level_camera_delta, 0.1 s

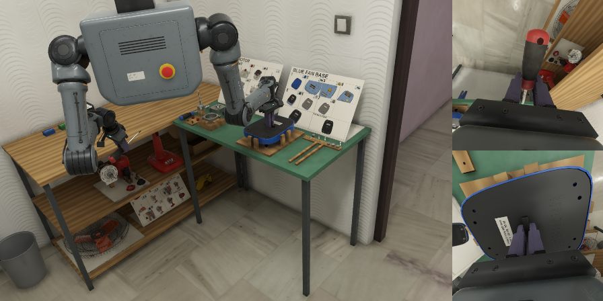R 124 844 1657, -1 100 0, -72 -1 -69, 11. L -555 790 1457, 5 92 38, -81 -18 56, 27. Base. Camera 933, -6 51 86, 99 11 0

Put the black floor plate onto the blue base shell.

R500503495500500501489 L500500499500500500473 B500500500
